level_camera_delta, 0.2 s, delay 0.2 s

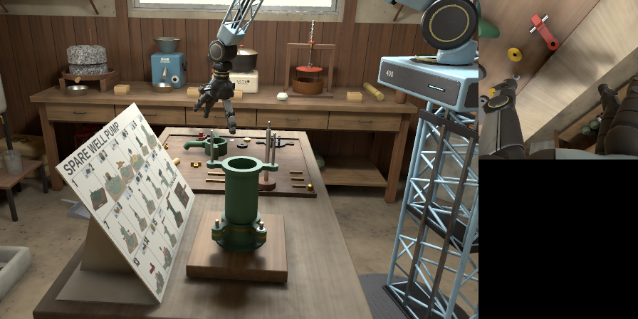R -73 448 1519, -6 99 8, -61 -10 78, 152, tips 0 -92 176, 30 125 156, 0 90 178, -30 125 157. Base. Camera 1392, 1 37 93, 100 -2 0

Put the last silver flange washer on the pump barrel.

R497526497500500500500t500500500i500500500m500500500r500500500 B500500500
